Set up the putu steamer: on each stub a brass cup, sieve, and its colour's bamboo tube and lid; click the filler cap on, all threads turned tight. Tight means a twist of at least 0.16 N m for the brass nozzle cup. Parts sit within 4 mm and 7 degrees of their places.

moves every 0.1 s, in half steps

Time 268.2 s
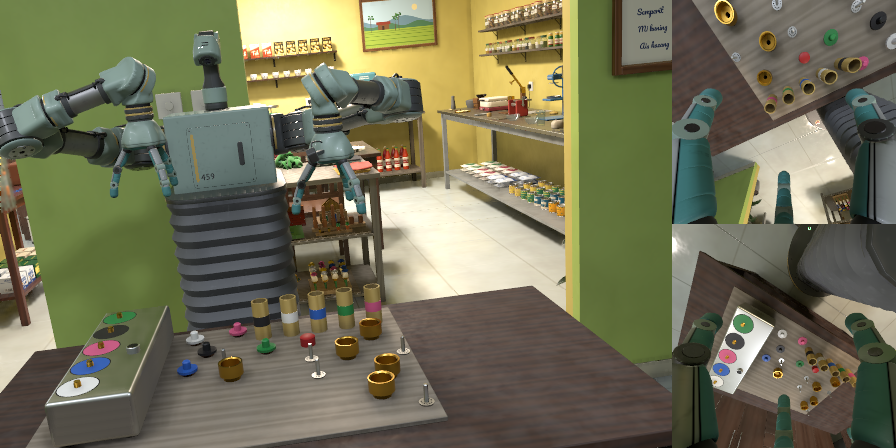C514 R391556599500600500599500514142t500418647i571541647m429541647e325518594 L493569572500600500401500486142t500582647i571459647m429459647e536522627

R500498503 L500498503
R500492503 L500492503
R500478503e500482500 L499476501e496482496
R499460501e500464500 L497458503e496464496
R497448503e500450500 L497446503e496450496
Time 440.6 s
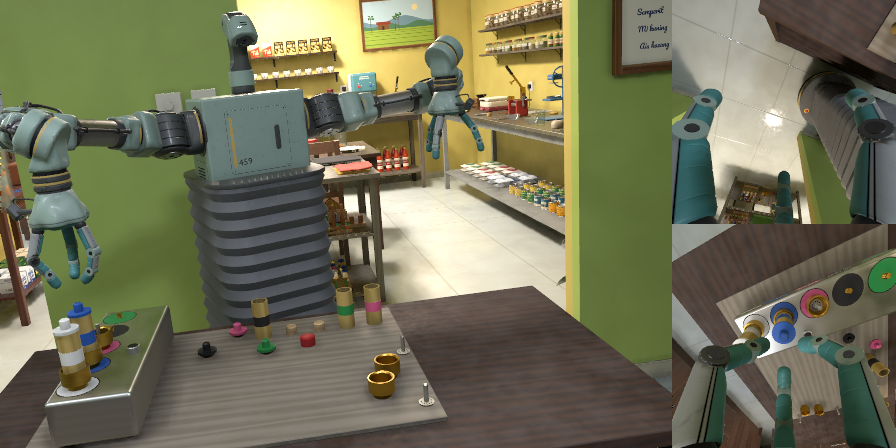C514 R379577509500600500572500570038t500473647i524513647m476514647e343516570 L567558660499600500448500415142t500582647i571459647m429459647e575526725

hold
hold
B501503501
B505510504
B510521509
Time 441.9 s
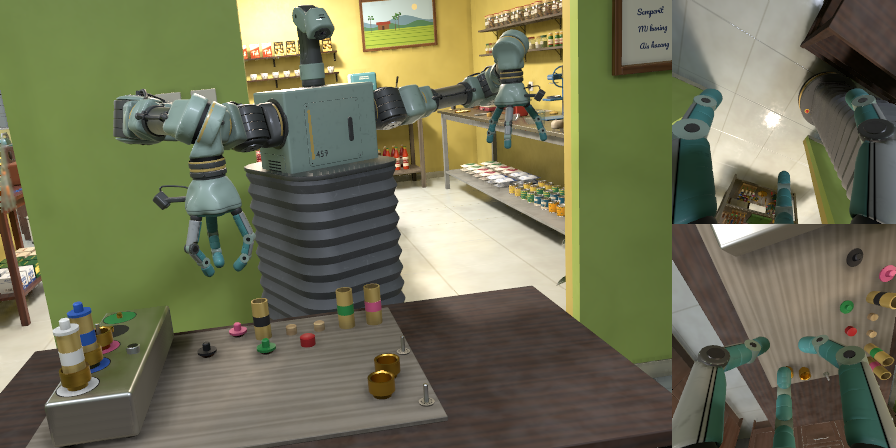C514 R449577507500600500562500578039t500473647i524514647m476514647e406516563 L618559680500600500459500409142t500582647i571459647m429459647e616526745

B522546520
B519539516
B514530512
B509519508
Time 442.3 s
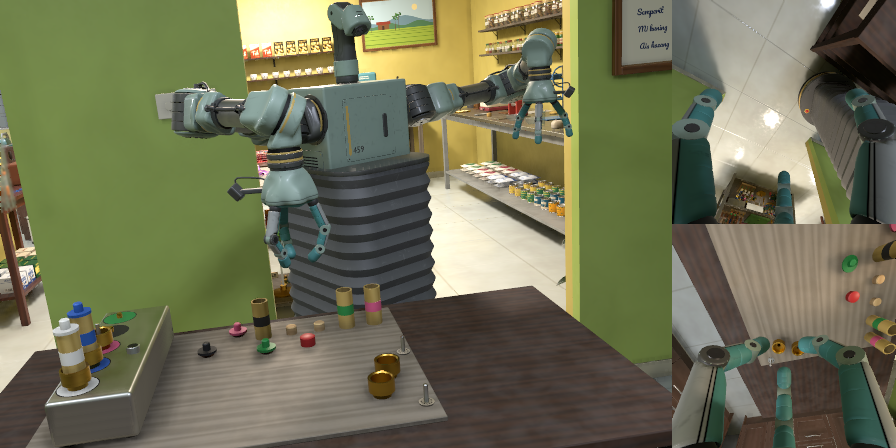C514 R478576508499600500558500581039t500473647i524514647m476514647e430516562 L637559689499600500463500407142t500582647i571459647m429459647e632526754

hold
hold
hold
hold
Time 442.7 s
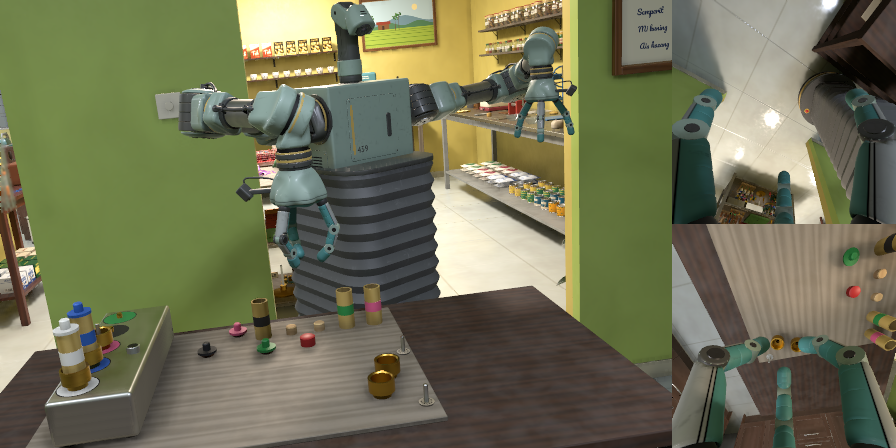C514 R479577508500600500558500581039t500473647i524514647m476514647e433516562 L637558690500600500464500407142t500582647i571459647m429459647e634526755

hold
hold
hold
hold
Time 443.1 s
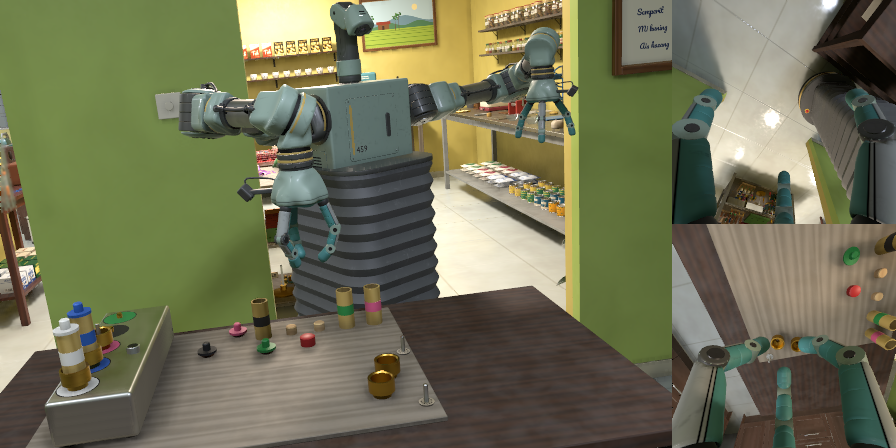C514 R480577508500600500558500582039t500473647i524514647m476514647e434516562 L639559690500600500464500407142t500582647i571459647m429459647e634526755

hold
hold
hold
hold
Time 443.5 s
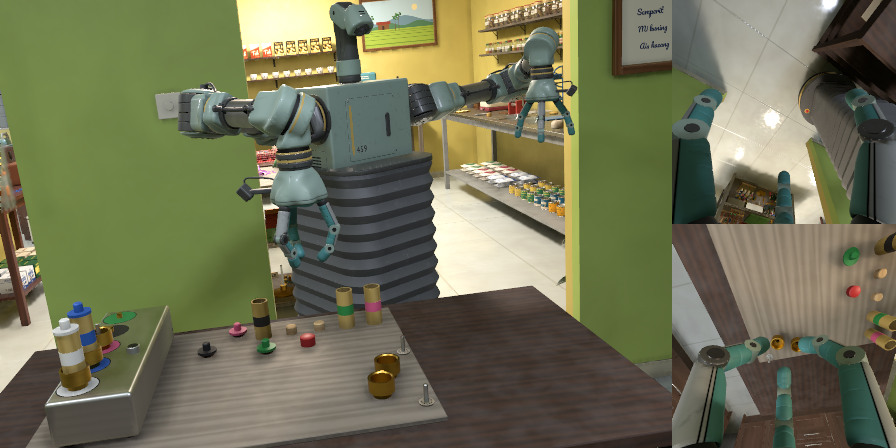C514 R480577508500600500558500581039t500473647i524514647m476514647e433516562 L638558690500600500464500407142t500582647i571459647m429459647e634526755

R511492500500488500500t500496500i504502500m496502500
R524492495500476500500t500487500i511506500m489506500
R542514490500466500500t500485500i513507500m487507500
R557546485500462500500
